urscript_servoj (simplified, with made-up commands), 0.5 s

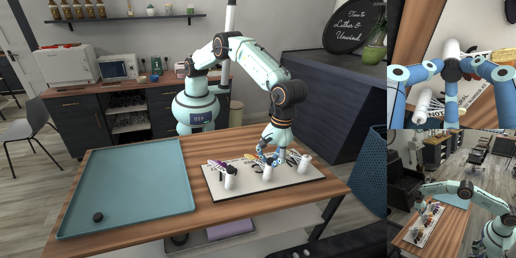R joints -10 55 51 -1 69 -167, 657 115 112, 0 0 -100, -100 5 0, 23, tips 0 -19 146, 17 10 146, -17 10 147. Torso joints 309. Base. Camera 1086 -251 567, -83 16 -53, 22 98 -3
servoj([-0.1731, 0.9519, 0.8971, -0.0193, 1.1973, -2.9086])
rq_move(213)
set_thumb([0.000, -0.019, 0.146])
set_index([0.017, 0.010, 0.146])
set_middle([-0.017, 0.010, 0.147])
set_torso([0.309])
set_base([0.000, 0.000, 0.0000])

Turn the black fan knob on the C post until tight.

servoj([-0.1709, 0.9496, 0.9025, -0.0163, 1.1920, -1.9974])
rq_move(241)
set_thumb([0.000, -0.009, 0.142])
set_index([0.004, 0.003, 0.140])
set_middle([-0.004, 0.002, 0.139])
